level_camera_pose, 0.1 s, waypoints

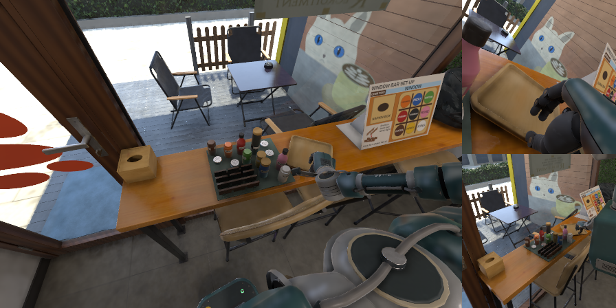R 340 593 429, 13 92 38, 31 -40 86, 22, tips 15 28 124, 24 65 125, 6 65 126, -10 40 66, -21 39 59. Base. Head -25 50. Camera 1585, 0 77 64, 100 0 0
R585648357513592538531460586022t500500500i500500500m500500500r500500500l500500500 B500500500 E500500

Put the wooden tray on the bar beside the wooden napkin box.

R585654357513592538531460586022l500499500 E500499
